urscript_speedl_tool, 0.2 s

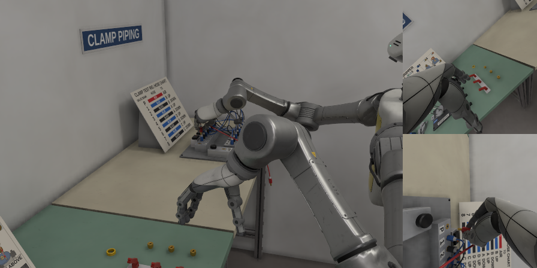R -7 496 1560, -22 71 66, -96 -2 -29, 0, tips 17 39 133, 17 61 135, 7 49 67, -12 47 60. L 23 418 678, 0 100 0, 89 0 -45, 104, tips 9 10 133, 25 -112 135, 7 -113 135, -11 -113 131. Base. Camera 1469, 0 32 95, 100 1 0

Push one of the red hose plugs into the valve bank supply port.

speedl(in_tool([0.065, 0.006, 0.075, 0.04, -0.02, -0.01]), a=5) # right
rq_move(255) # right
set_thumb([0.000, 0.000, 0.000]) # right
set_index([0.000, 0.000, 0.000]) # right
set_middle([0.000, 0.000, 0.000]) # right
set_ring([0.000, 0.000, 0.000]) # right
speedl(in_tool([0.000, 0.000, 0.000, 0.00, 0.00, 0.00]), a=5) # left
rq_move(0) # left
set_thumb([0.000, 0.000, 0.000]) # left
set_index([0.000, 0.000, 0.000]) # left
set_middle([0.000, 0.000, 0.000]) # left
set_ring([0.000, 0.000, 0.000]) # left
set_base([0.000, 0.000, 0.00])
